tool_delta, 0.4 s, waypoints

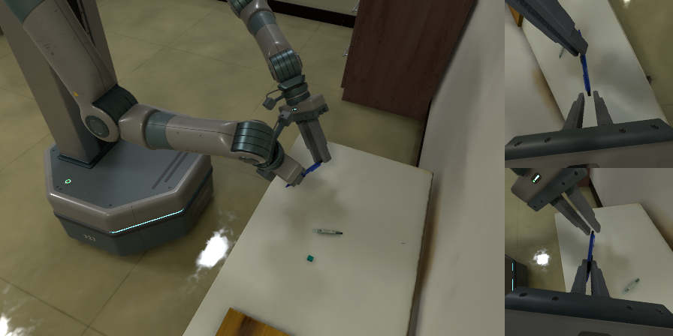R 122 677 639, 43 81 41, 69 0 -73, 10. L 200 682 719, 42 80 -43, -55 60 58, 22. Camera 748, 1 71 70, 100 -2 0

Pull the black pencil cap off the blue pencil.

R501500501500500500490 L500501500500500500494
